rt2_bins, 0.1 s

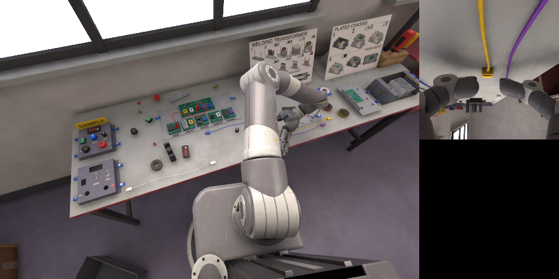R 459 -215 21, -17 68 -71, -98 -19 6, 24, tips 0 -25 158, 30 125 157, 0 23 160, -30 122 159. Base. Camera 6 148 852, 49 -7 -87, -13 -99 0

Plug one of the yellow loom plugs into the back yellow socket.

0 128 128 126 128 128 128 215 128 128 128 128 128 128 128 128 128 128 128 128 128 128 128
